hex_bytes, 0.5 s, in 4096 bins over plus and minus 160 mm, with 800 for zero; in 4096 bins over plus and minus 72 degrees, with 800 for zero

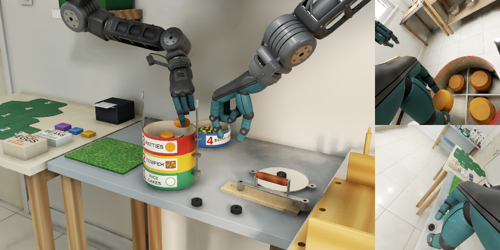R 88 293 788, 0 100 0, -85 0 52, 16, tips 15 25 124, 15 69 126, 6 43 74, -10 41 66. L -14 355 1075, 14 99 -1, -6 2 100, 24, tips 15 -19 125, 15 -73 125, 7 -43 69, -10 -40 61. Base. Camera 1294, 0 33 95, 100 0 0

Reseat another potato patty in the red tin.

800800800800800800D4E8008008008008008008008008008008008007EC7EF7F57F77FF7C1E66800800800800800800800800800800800800800800800
